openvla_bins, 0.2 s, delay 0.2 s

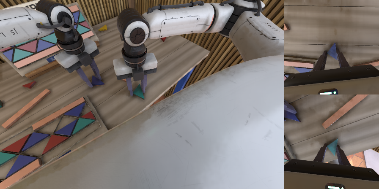R -21 -17 472, 0 52 86, 97 -22 13, 41. L -217 -63 501, 0 52 85, 61 -67 41, 41. Base. Camera 1265, 0 -52 -86

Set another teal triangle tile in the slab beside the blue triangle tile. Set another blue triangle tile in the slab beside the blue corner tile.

128 117 109 128 128 128 61 128 116 109 128 128 128 61 128 128 128
